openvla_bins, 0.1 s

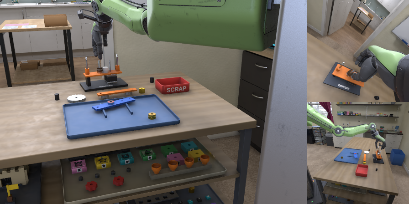R -207 -182 1204, 0 93 36, -30 -34 89, 31, tips 15 24 124, 24 70 125, 7 70 125, -10 40 66. Base. Camera 1245, -1 -93 -36

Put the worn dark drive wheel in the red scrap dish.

128 137 131 128 127 127 82 128 128 128 128 128 128 128 128 128 128 128 128 128 128 128
